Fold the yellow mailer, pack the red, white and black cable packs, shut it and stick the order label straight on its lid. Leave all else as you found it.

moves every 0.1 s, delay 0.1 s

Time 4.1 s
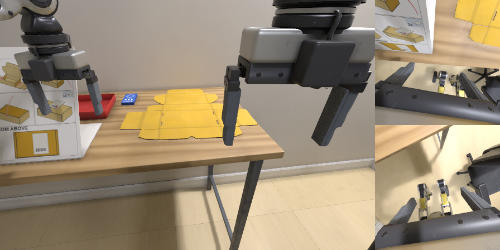C531 R531535296500600500600500500110e598492274 L436546339500600500600500500110e402504277 E500531

hold
R500498500 L500498500
R500491500e500491500 L500491500e500491500
R500483500e500482500 L500482500e500482500
R500476500e500477500 L500476500e500477500
R500473500e499477500 L500473500e501477500
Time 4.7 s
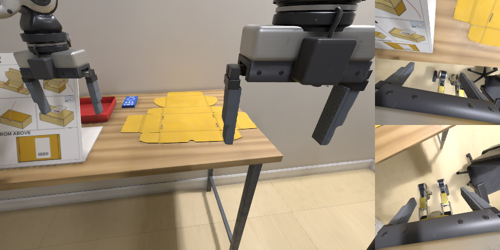C531 R531534296500600500600500500110e598493274 L436546339500600500600500500110e402505277 E500531

R500474500e499477500 L500475500e501477500
R500477500e500478500 L500477500e500478500
R500480500e500478500 L500480500e500479500
R500481500e500479500 L500481500e500479500
R500485500e501481501 L500485500e499481500
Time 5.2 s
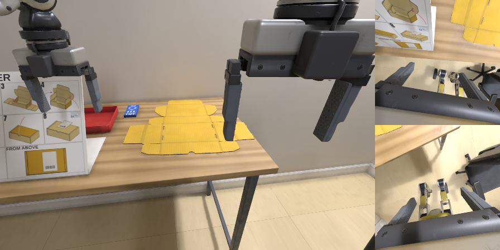C531 R531533296500600500600500500110e598493274 L436545339500600500600500500110e402504277 E500531

R500493500e501489501 Le499489500
hold
hold
hold
hold
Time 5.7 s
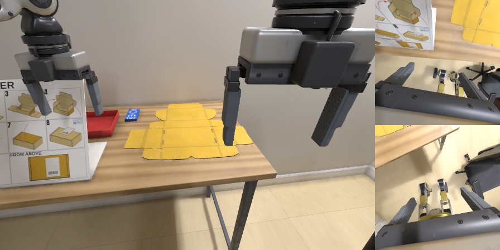C531 R531535296500600500600500500110e598492274 L436547339500600500600500500110e402504277 E500531

hold
B502500493
B507500478
L501500501 B513500462
L502500502 B518499448
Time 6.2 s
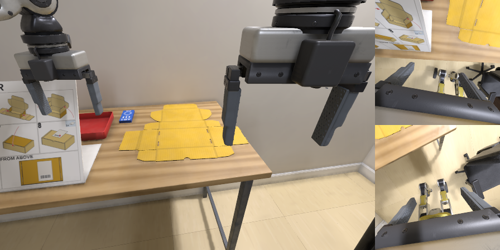C531 R531535296500600500600500500110e598492275 L436546339500600500600500500110e401504275 E500531

R501500500 B521499438
B522498432
R501500500 L501500500 B523498430
B522499432
B520499439
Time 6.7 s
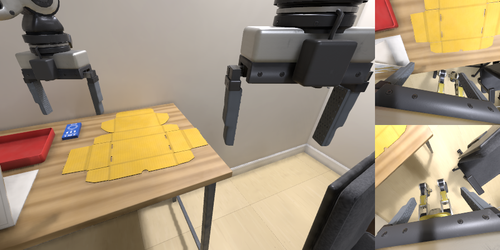C531 R531535296500600500600500500110e597492275 L437546339500600500600500500110e400503273 E500531

B516499451
L499499499 B511499465
B506500481
L498500499
R498499500 L498500499
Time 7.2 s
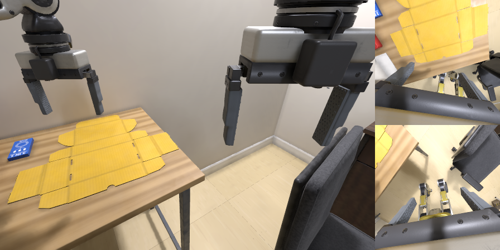C531 R531535296500600500600500500110e598492274 L437546339500600500600500500110e402503277 E500531

hold
R500500500
hold
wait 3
L500501502501501500500
L500504506503502501500
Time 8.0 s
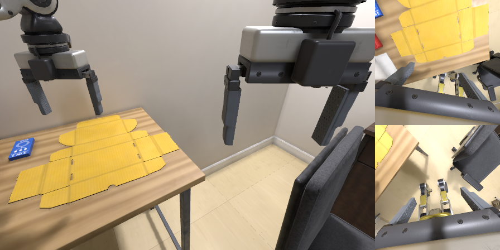C531 R531535296500600500600500500110e598492274 L436546339500600500600500500110e402504277 E500531

L500506510504504502500
L500508514506505503500
L501510518508507504500
L501512522510509504500
L502513525512511505500
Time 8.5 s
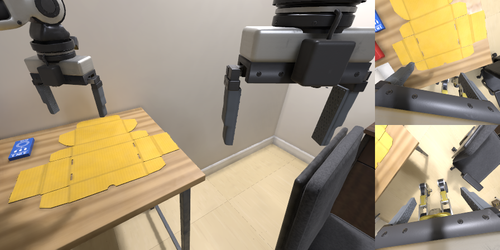C531 R531535296500600500600500500110e598492274 L436550345496599509600505492110e402505278 E500531

L503513528513513507500e501510506
L506513532515516508500e502512508
L508512535516519508500e502513508
L511511535517521510500e502513508
L517509536519524511500e503513508
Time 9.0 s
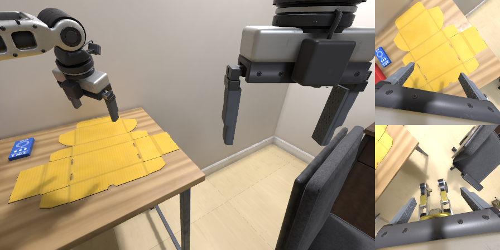C531 R531535296500600500600500500110e598492274 L439557361490593535593522469110e403510282 E500531

L523508536520527512500e503514508
L528506534521529513500e503516508
L536503530522532514500e503518508
L544502525523534515500e503520508
L551500518524536516500e503519507
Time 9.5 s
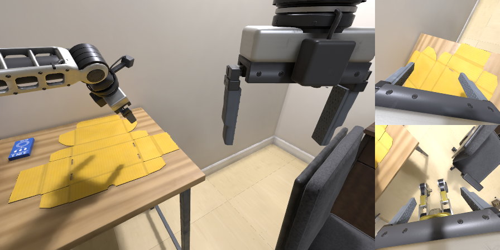C531 R531534296500600500600500500110e598492274 L452560379498572570560557444110e405518287 E500531

L557498510525538518500e504520507
L560494503527539520500e504519506
L560488497530540522500e504516505
L558481491533539525500
L554477487537538529500
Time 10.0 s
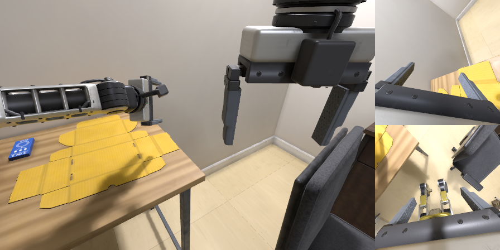C531 R531535296500600500600500500110e598492274 L481558384535538586494592461110e408528290 E500531

L550477483540536533500
L545481479542535535500
L541488475542535537500
L536499472542534538500
L530509469542534539500
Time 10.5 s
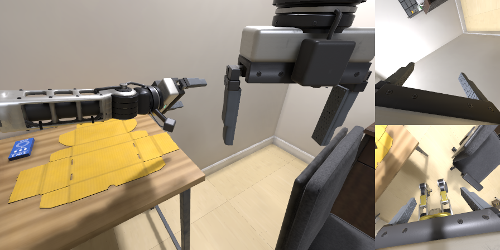C531 R531535296500600500600500500110e598492274 L507548375573517566442565549110e412527293 E500531

L521520470541533539500
L512528472539533539500
L503534476536533540500e508493502
L494538482534532540500
L485538489531531539500
